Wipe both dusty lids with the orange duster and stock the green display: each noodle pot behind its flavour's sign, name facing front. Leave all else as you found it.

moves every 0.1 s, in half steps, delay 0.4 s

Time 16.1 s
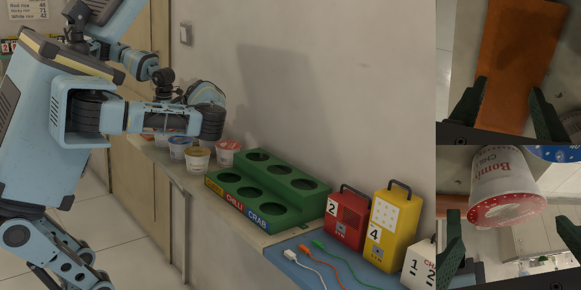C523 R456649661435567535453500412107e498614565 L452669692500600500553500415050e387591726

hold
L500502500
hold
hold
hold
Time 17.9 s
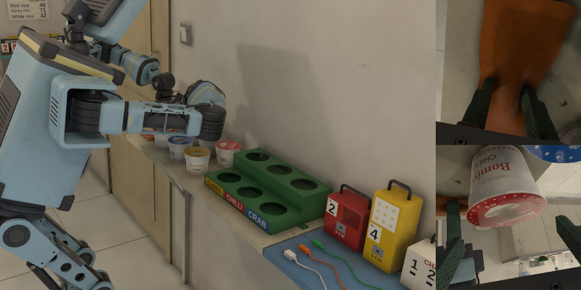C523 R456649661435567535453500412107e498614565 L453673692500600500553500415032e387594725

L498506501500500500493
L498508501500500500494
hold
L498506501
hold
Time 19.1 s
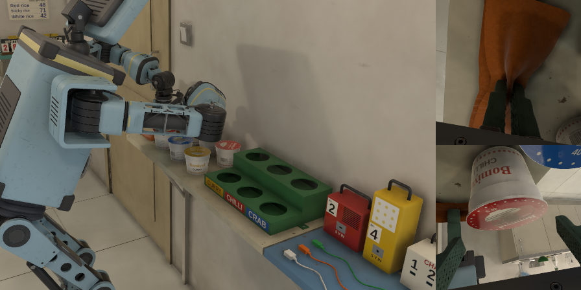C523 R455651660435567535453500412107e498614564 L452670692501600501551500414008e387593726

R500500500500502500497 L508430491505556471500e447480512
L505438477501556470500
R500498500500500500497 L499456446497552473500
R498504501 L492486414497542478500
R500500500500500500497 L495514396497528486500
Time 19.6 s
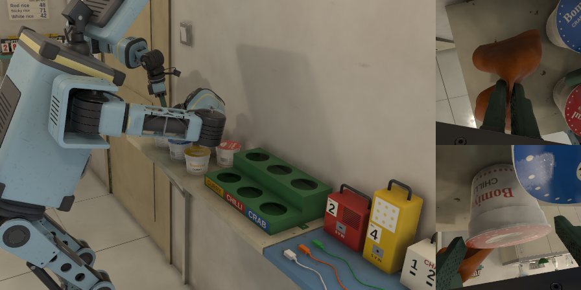C523 R455656660435567535453500412101e497618564 L454648692525597502509500400008e376585728

L498536393497514492500e558500485
R502500499500500500497 L509548406499508496500
R500500500 L517550431
R499500503500500500497 L517542456
L511528477
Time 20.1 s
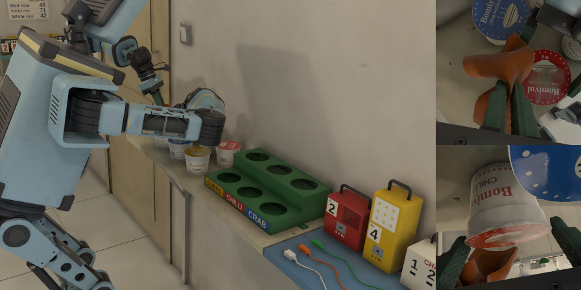C523 R455656660435567535452500412095e497618564 L453643672542590488471501404008e371585730

R500500500500500500497 L505512490
hold
R500500500500500500497
hold
R500500500500500500497
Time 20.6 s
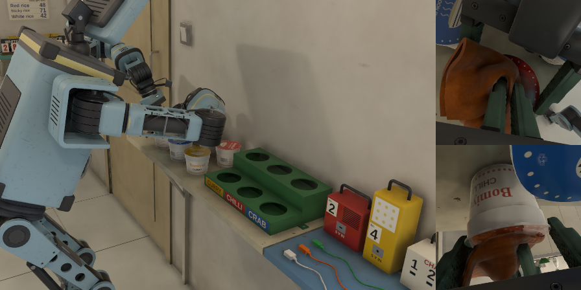C523 R455656660435567535452500412089e497618564 L457653658543590487469501405008e387588725

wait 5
L504502501
L516506505497502499500
L525508513
L515506520
L498504520498500501500
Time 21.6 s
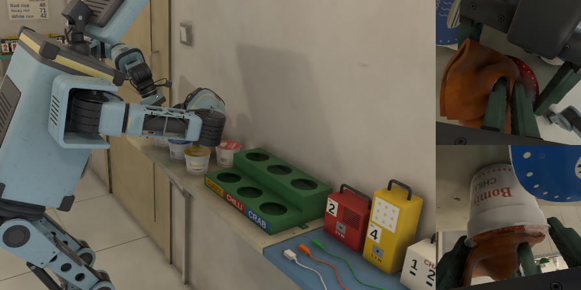C523 R455656660435567535452500412089e497618564 L457653658543589487469501405008e387589725

L477504508
L466506493
L470506479
L483506470
L504506473
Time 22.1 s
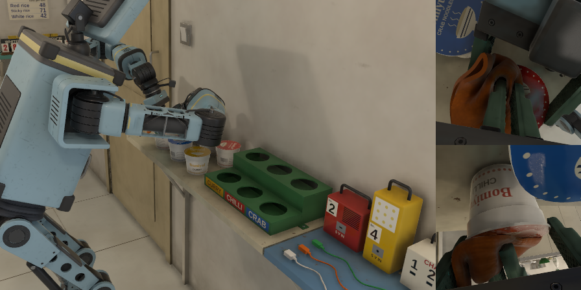C523 R455656660435567535452500412089e497618564 L460654661543589485469500405008e386590726

L522506484
L534506501
L535504516
L522504526
L506506530
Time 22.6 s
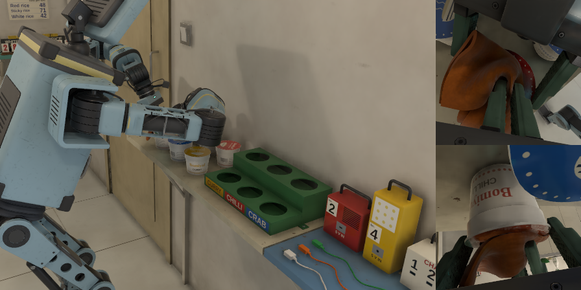C523 R455656660435567535452500412089e497618564 L455654656543589485469500405008e387590725

L486506522
L472504510
L464506493
L468506479
L485506469
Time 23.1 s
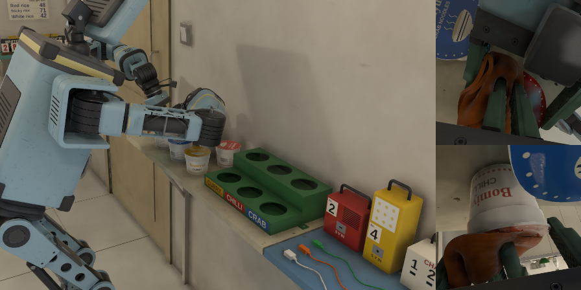C523 R455656660435567535452500412089e497618564 L461654659543589485469499405008e387591725

L503506472
L522506484
L534506499
L533504516
L524506528
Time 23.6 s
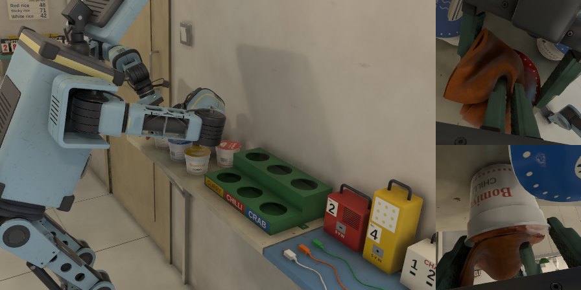C523 R455656660435567535452500412089e497618564 L455654659544589485469500405008e385591726

L506506530
L485506524
L469506508
L463506491
L471506478
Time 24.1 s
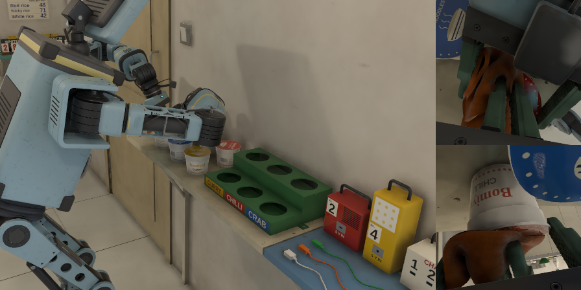C523 R455656660435567535452500412089e497618564 L461654659543589485469499405008e388591725

L483506470
L504506473
L522506484
L534506501
L535506516
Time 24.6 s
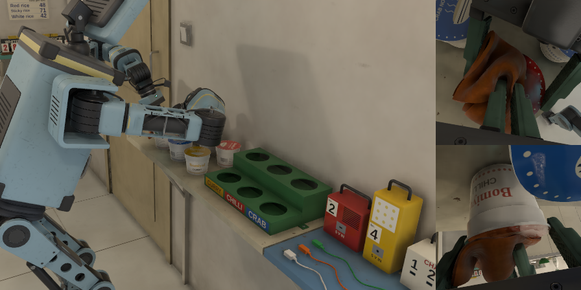C523 R455656660435567535452500412089e497618564 L455654659544589485469500405008e384592727

L522506526
L506506530
L486506522
L470506510
L464506493
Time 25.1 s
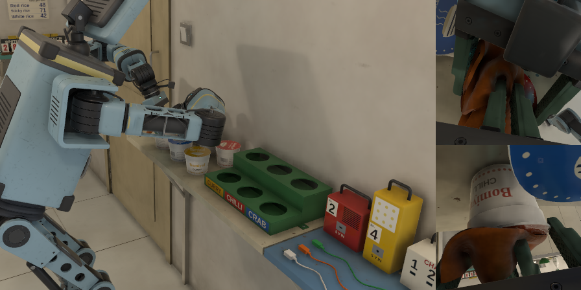C523 R455656660435567535452500412089e497618564 L460654657543589485469499405008e389592725

L470506479
L485506469
L503506472
L522506484
L534504501
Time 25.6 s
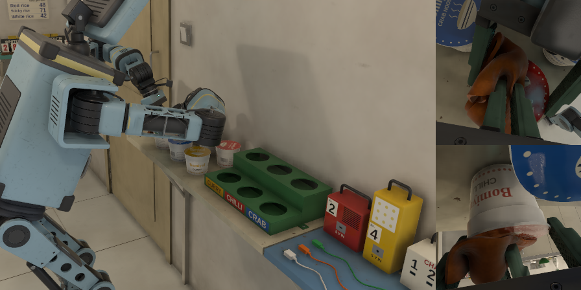C523 R455656660435567535452500412089e497618564 L457654661544589485469499405008e384593727

L534504518
L524506528
L503504528
L484504522
L471506508
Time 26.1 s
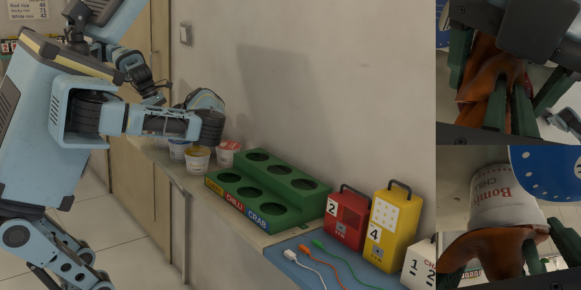C523 R455656660435567535452500412089e497618564 L458654656543589485469499405008e389593725

L466506493
L481506481
L497506480
L503506484
hold
